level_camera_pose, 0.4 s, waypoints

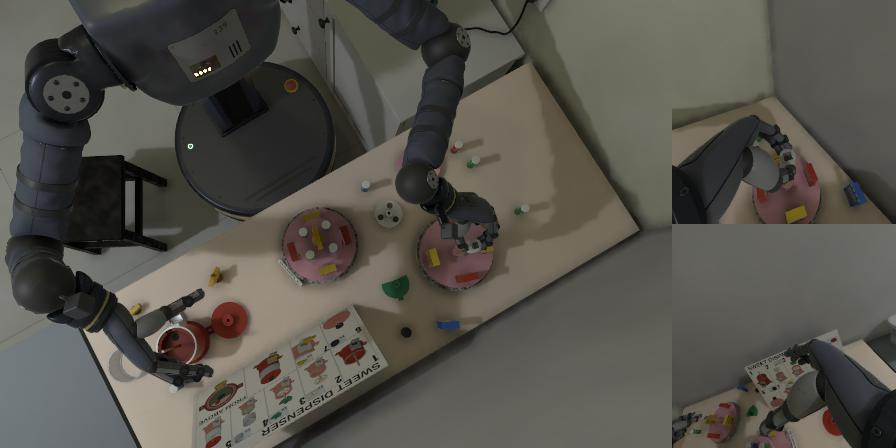R -205 790 -65, 82 54 17, 8 18 -98, 96, tips 15 -12 123, 21 106 124, 4 106 125, -13 107 122, -28 104 102. L 272 1015 91, 16 82 -56, -96 -1 -28, 19, tips 15 -30 124, 24 -64 125, 7 -65 124, -10 -43 56, -22 -42 51. Camera 1201, 0 99 13, 100 0 0
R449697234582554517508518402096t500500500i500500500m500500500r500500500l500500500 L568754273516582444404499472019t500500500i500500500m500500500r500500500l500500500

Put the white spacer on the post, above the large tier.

L568763273516582444404499472004t502485495i499509497m500505498l501501501
